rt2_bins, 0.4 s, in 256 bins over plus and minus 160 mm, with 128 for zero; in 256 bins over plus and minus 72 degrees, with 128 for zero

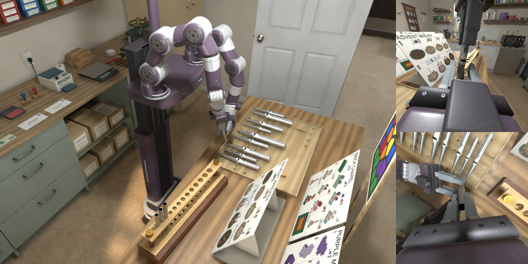R 355 -84 273, 0 32 -95, 62 -74 -26, 17. L 355 -51 214, 28 -96 9, -95 -29 -14, 32. Base. Camera 810 -1109 1147, -38 67 -63, 87 49 0

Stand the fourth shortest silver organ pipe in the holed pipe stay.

0 128 128 128 128 128 128 232 115 143 156 128 128 128 168 128 128 128
